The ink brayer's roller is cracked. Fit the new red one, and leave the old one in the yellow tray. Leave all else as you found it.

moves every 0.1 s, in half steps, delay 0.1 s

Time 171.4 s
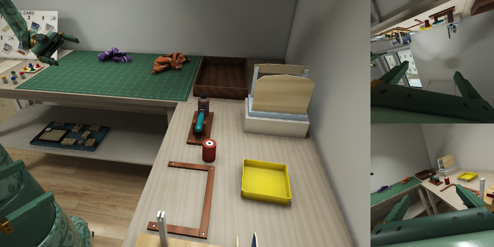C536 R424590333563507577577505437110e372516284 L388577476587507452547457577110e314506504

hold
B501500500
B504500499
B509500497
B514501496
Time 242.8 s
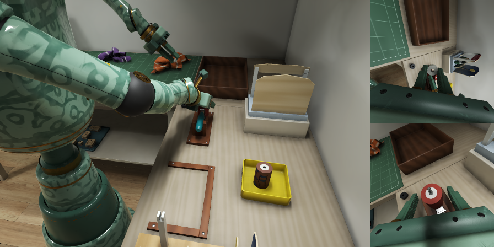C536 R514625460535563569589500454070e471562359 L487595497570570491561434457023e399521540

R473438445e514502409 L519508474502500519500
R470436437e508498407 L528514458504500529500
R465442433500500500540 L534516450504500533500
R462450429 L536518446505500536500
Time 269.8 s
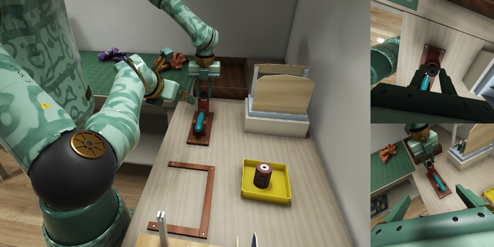C536 R489591412536563568588500453110e466552302 L514618460500600500600500506035e462526495

L498498499500472500500
hold
hold
L499500502500500500485
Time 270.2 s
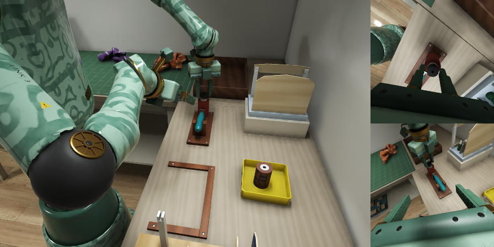C536 R489591412536563568588500453110e465552302 L514617460500600500598500518035e463524494

hold
hold
hold
L498500499500518500500
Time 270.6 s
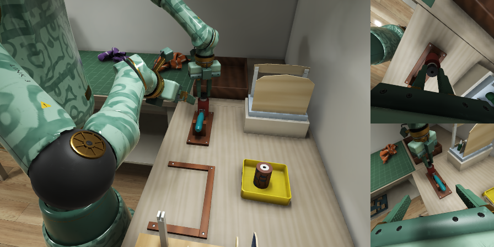C536 R489591412536563568588500453110e465552302 L514618460500600500598500518026e463524494

L498500499500550500493
L498500499500578500504
L500500500500596500500
L500500500500606500500
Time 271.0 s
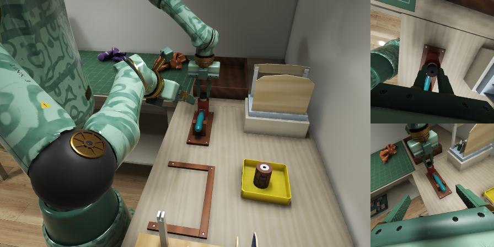C536 R489591412536563568588500453110e465552302 L514618460500600500594500466026e462527495

L500500500500610500500
L500500500500610500500e496512505
L498500499500610500500
L498500499500610500500
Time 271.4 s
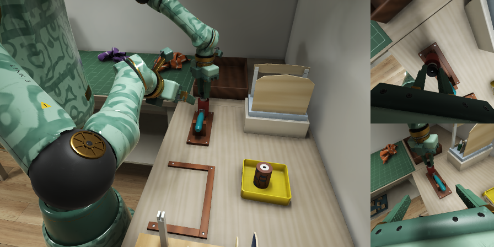C536 R489591412536563568588500453110e465552302 L514618460500600500538500407026e461530497

L498500499500610500500
L498500499500610500500
L500500500499610502500e496508500
L500500500499610502500
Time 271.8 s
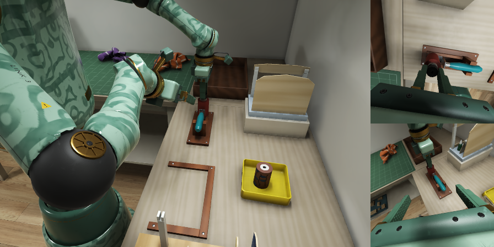C536 R490591412536563568588500453110e465552302 L514618460500600500456500410026e460533497

L498500499500610500500
L498500499498610499500
L498500499500610500500
L498500499500610500500e497506501
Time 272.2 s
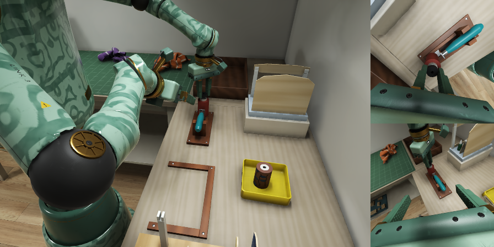C536 R489591412536563568588500453110e465552302 L514618460500600500404500472026e458536498

L498500499500610500500
L500500500500610500500
L500500500500610500500
L498500499500610500500
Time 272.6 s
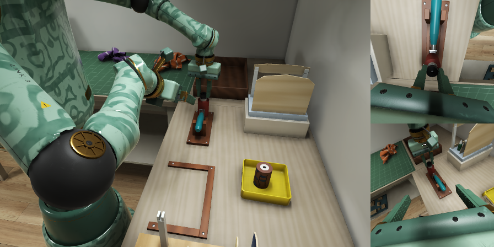C536 R489591412536563568588500453110e465552302 L514618460500600500415500553026e458538498

L498500499500610500500
L500500500500610500500e497504501
L500500500500610500500
L500500500500610500500
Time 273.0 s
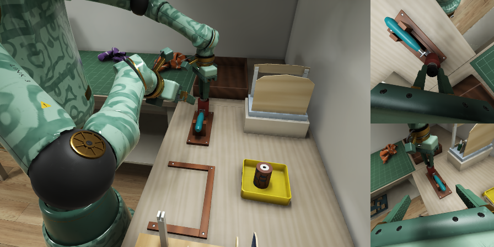C536 R489591412536563568588500453110e465552302 L514618460500600500482500598026e457540498

L500500500501610498500
L500500500501602498500
L497500501500588500500
L497500501500562500500e499498502
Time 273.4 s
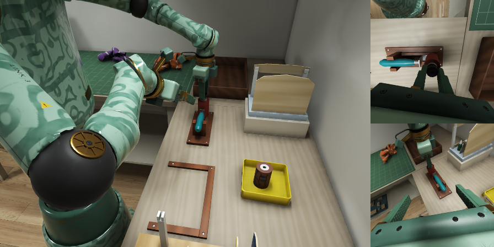C536 R489591412536563568588500453110e465552302 L514618460500600500555500584026e456542498

L500500500500530500500
hold
hold
hold
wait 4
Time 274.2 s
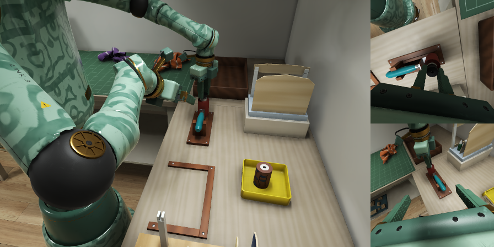C536 R489591412536563568588500453110e465552302 L514618460500600500565500576026e456541498

L498502499500500500510
hold
hold
L500498500
L500498500500482500500
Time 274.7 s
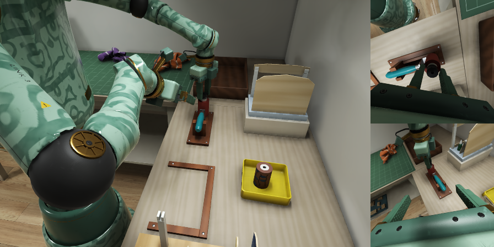C536 R489591412536563568588500453110e465552302 L514618460500600500565500576036e456542498

L499498502500450500500
L500498500500422500500
L500498500500404500500
L498500499500394500500
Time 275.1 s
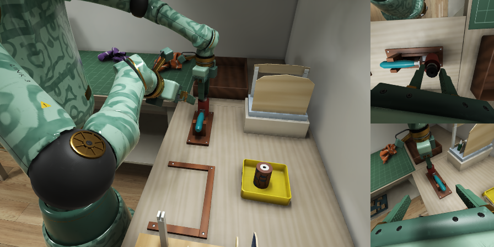C536 R489591412536563568588500453110e465552302 L514618460500600500527500596036e457541498

L497500501500390500500
L499500502500390500500e504486502
L500498500500390500500
L501498498500390500500
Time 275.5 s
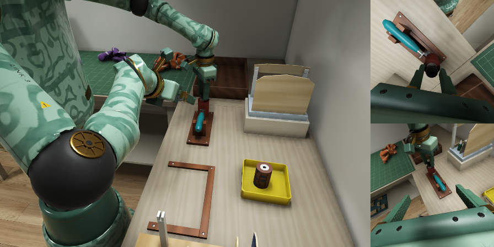C536 R489591412536563568588500453110e465552302 L514618460500600500447500585036e457539498

L498500499500390500500
L498498499500390500500
L499498502500390500500
L500498500500390500500e505488498
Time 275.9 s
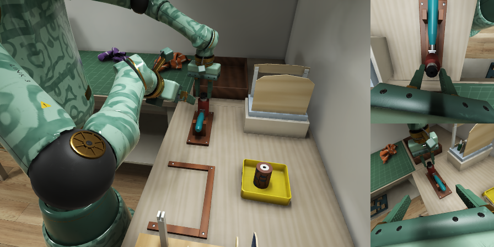C536 R489591412536563568588500453110e465552302 L514618460500600500402500518036e458537498

L498500499499390502500
L498500499499390502500
L500500500500390500500e506484496
L500498500500390500500
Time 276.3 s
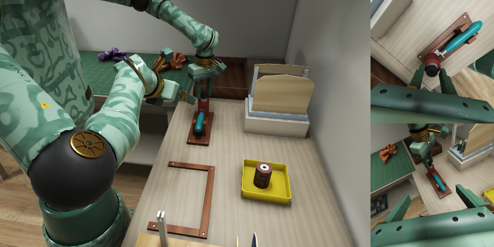C536 R489591412536563568588500453110e465552302 L514618460500600500421500439036e459535497

L498498499500392500500
L498500499500390500500
L499500502500390500500
L500498500500390500500e506484496
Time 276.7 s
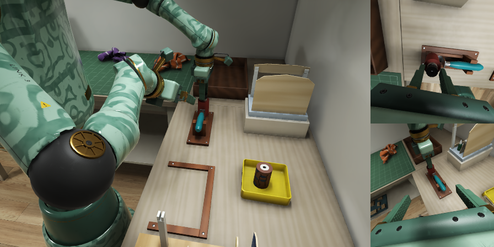C536 R489591412536563568588500453110e465552302 L514618460500600500492500400036e460532497

L498498499500390500500
L498498499498390499500
L500498500498390499500
L499500502499390502500e506484492
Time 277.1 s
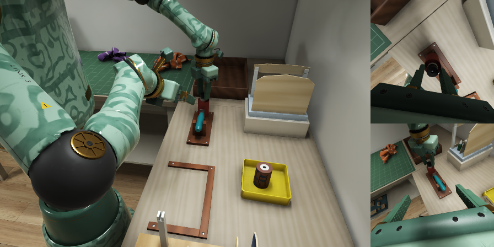C536 R489591412536563568588500453110e465552302 L514618460500600500569500428036e461529496

L500500500499392502500
L501498498500398500500
L498498499500412500500
L497498501500438500500
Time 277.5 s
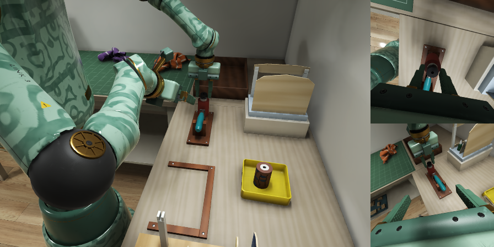C536 R490591412536563568588500453110e465552302 L514618460500600500600500498036e462526495

L497500501500472500500
hold
L500498500500500500500
L500498500500500500484
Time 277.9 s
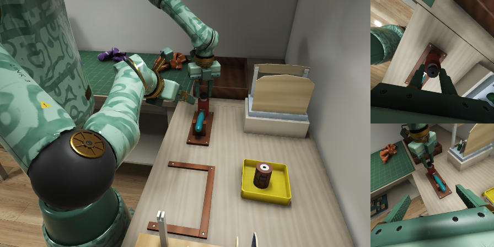C536 R489591412536563568588500453110e465552302 L514618460500600500598500518036e462526495

hold
hold
hold
L498500499500518500500
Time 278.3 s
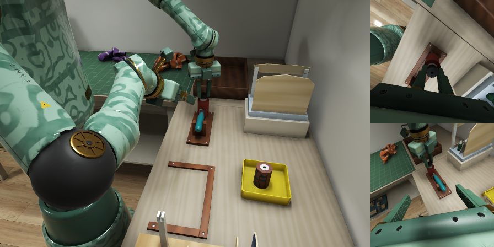C536 R489591412536563568588500453110e465552302 L514618460500600500598500518025e462526495

L498500499500548500494
L498500499500576500500e496506505
L500500500500598500500
L500500500500608500500
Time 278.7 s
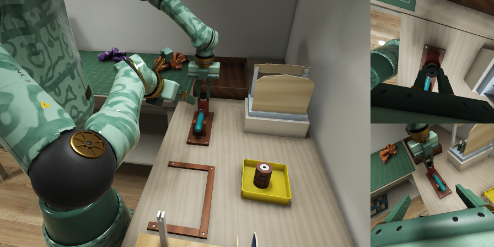C536 R489591412536563568588500453110e465552302 L514618460500600500594500465025e462528495

L498500499500608500500
L498500499500610500500
L498500499500610500500e496510505
L500500500500610500500
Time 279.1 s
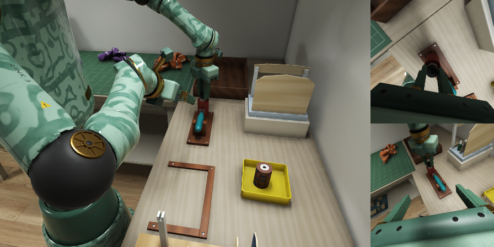C536 R489591412536563568588500453110e465552302 L514618460500600500537500407025e460531497

L500500500500610500500
L500500500500610500500
L497500501500610500500
L497500501500610500500e496508503
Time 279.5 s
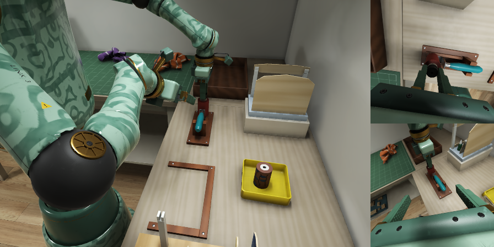C536 R489591412536563568588500453110e465552302 L514618460500600500456501410025e459534497

L498500499499610502500
L500500500499610502500
L500500500500610500500
L497500501501610498500
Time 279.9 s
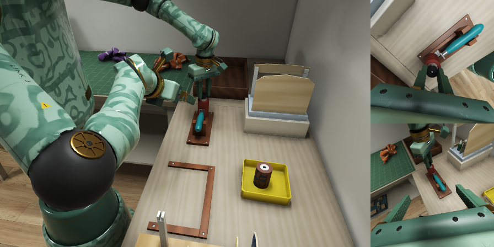C536 R490591412536563568588500453110e465552302 L514618460500600500404500472025e458537498

L497500501501610498500e496506503
L500500500500610500500
L500500500500610500500
L500500500500610500500
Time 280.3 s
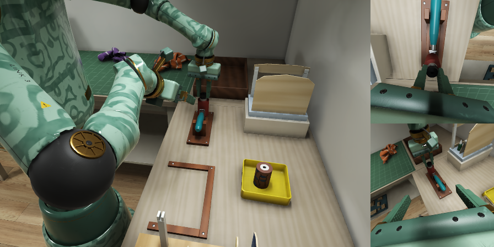C536 R489591412536563568588500453110e465552302 L514618460500600500415500553025e457538498

L500500500500610500500
L500500500501610498500e497504501
L498500499499610497500
L498500499500610500500
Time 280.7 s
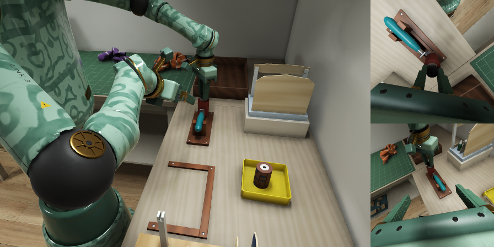C536 R489591412536563568588500453110e465552302 L514618460500600500482500598025e457540498

L500500500500610500500
L500500500500602500500
L498500499500588500500
L498500499500562500500
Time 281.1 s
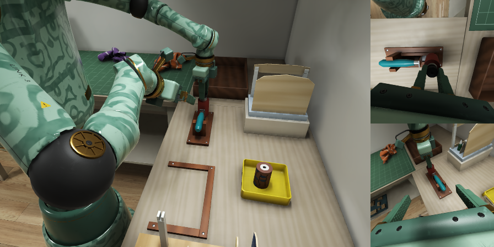C536 R489591412536563568588500453110e465552302 L514618460500600500555500584025e456542498

L500500500500530500500e502496501
hold
hold
hold
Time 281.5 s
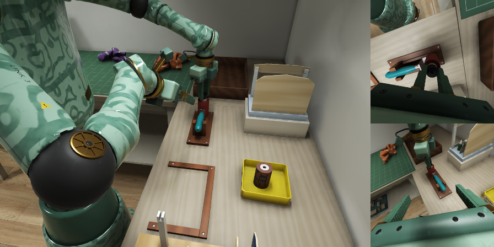C536 R489591412536563568588500453110e465552302 L514618460500600500565500576025e456542498

L498500499500500500510
hold
hold
L500498500
L500498500500486500500
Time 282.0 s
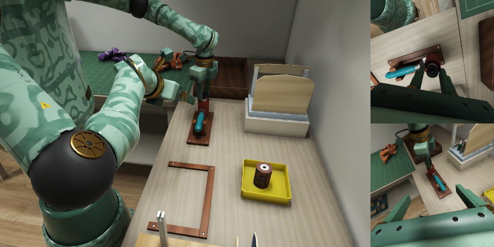C536 R489591412536563568588500453110e465552302 L514618460500600500565500576035e456542498

L500498500500464500500
L500500500500438500500
L500500500500412500500
L498498499500396500500
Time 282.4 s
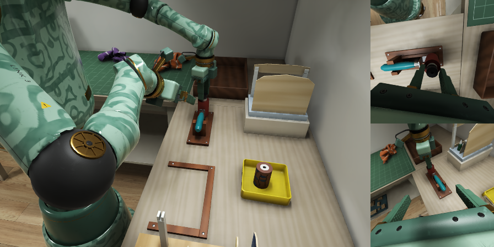C536 R489591412536563568588500453110e465552302 L514618460500600500535500594035e457541498

L498498499500390500500
L500500500500390500500e502488501
L500500500500390500500
L500498500500390500500
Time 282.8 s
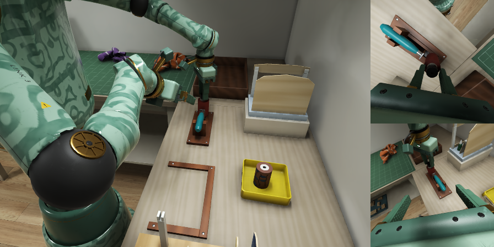C536 R489591412536563568588500453110e465552302 L514618460500600500455500589035e457539498

L497498501500390500500
L497500501500390500500e504486500
L498500499500390500500
L500498500500390500500
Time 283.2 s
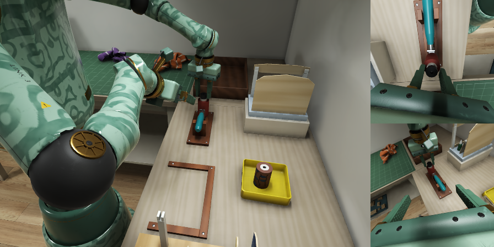C536 R489591412536563568588500453110e465552302 L514618460500600500403500526035e458537498

L498500499500390500500
L500498500500392500500
L500498500500392500500e505486498
L500498500500390500500
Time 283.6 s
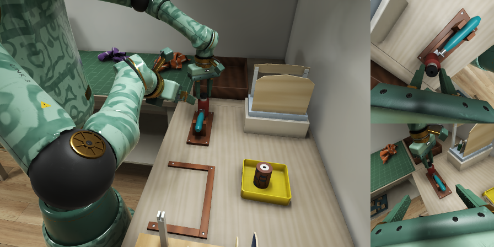C536 R489591412536563568588500453110e465552302 L514618460500600500416500446035e459535497

L498500499499390502500
L498500499498390499500
L500500500500390500500e504484497
L499498502500390500500
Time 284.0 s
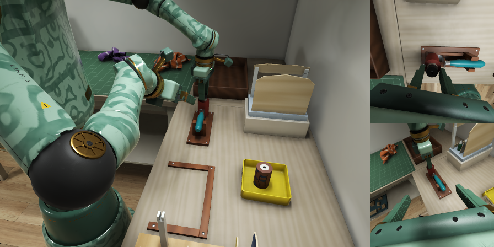C536 R489591412536563568588500453110e465552302 L514619460500600500484500401035e460533497

L500498500500390500500
L498500499500402500500
L498498499500426500500
L498498499498454499500
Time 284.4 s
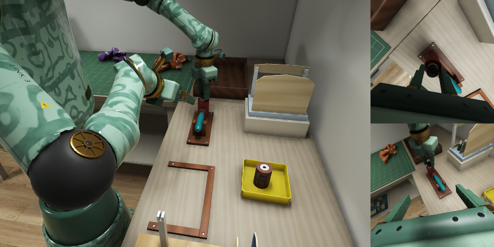C536 R490591412536563568588500453110e465552302 L514618460500600500556500417035e461530496

L500500500500480500500
hold
L500498500500500500500
L498498499500500500465
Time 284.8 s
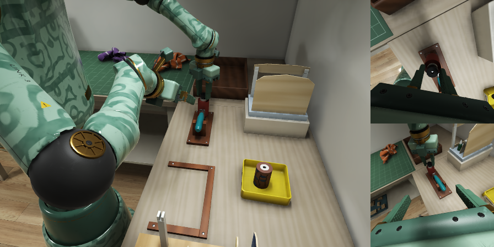C536 R489591412536563568588500453110e465552302 L514618460500600500568500427035e461530496

hold
hold
hold
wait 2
L500500500500522500500
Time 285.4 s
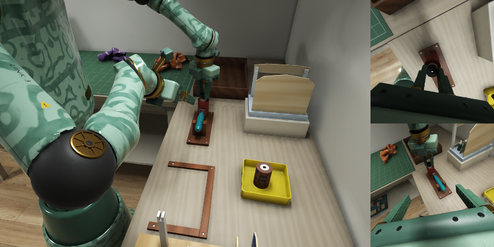C536 R489591412536563568588500453110e465552302 L514618460500600500568500427025e461530496

L500500500500548500500
L497500501500574500500e498504504
L497500501498594499500
L500500500500604500500
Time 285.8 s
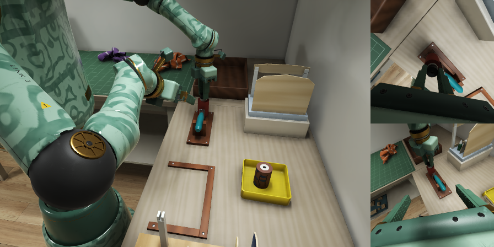C536 R489591412536563568588500453110e465552302 L514618460500600500522500402025e460532497

L500500500500606500500
L498500499500606500500
L498500499500604500500e497508501
L498500499500604500500
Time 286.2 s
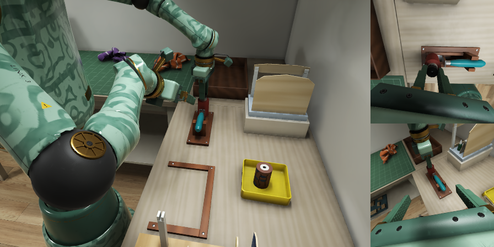C536 R489591412536563568588500453110e465552302 L514618460500600500453500412025e459534497

L498500499500606500500
L498500499500606500500
L500500500500602500500
L500500500500582500500
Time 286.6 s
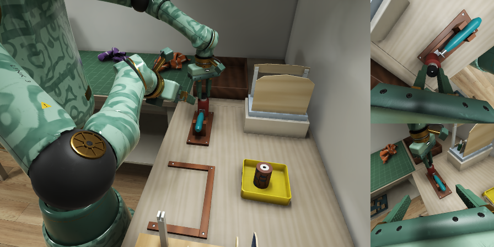C536 R489591412536563568588500453110e465552302 L514618460500600500402500480025e458537498

L498500499500562500500e501500498
L498500499500554500500
L498500499500554500500
L498500499500552500500
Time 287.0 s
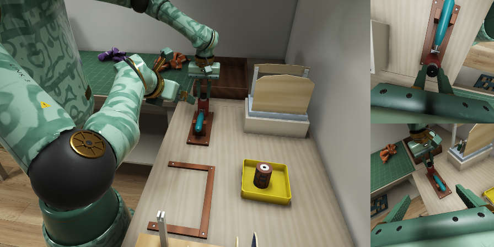C536 R490591412536563568588500453110e465552302 L514618460500600500402500520025e458537498

L500500500500552500500
L500500500500552500500
L498500499500552500500
L498500499500552500500
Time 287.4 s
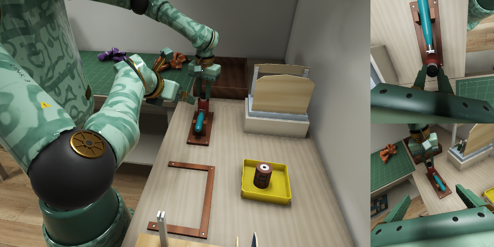C536 R489591412536563568588500453110e465552302 L514618460500600500420500560025e457539498

L498500499500552500500
L498500499500552500500
L498500499500552500500
L498500499500540500500
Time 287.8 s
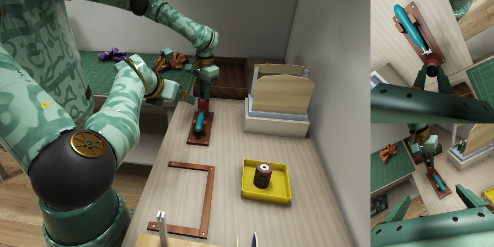C536 R490591412536563568588500453110e465552302 L514618460500600500449500586025e457540498

L500500500500526500500
L498498499500500500500
hold
hold
